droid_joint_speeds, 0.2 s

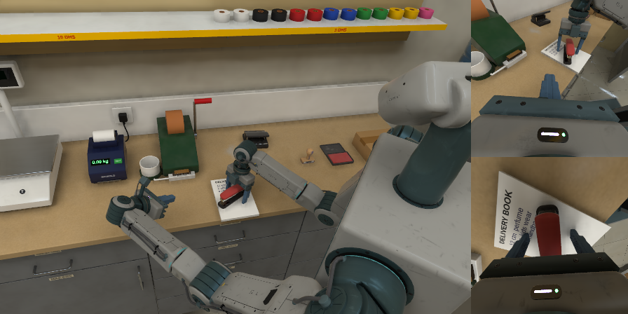R joints 13 13 94 -160 105 108, 537 -308 25, 3 12 -99, -96 26 0, 84. L joints 40 -12 52 53 -94 91, 668 -71 134, -15 -87 -47, -98 17 -1, 0. Torso joints 911. Camera 142 498 1010, 34 -67 -66, -86 -51 7

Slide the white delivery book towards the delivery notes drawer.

[0.28, -0.21, -0.37, 0.07, -0.16, -0.01, 0.24, 0.00, 0.00, 0.00, 0.00, 0.00, 0.00, 1.00, 0.000]
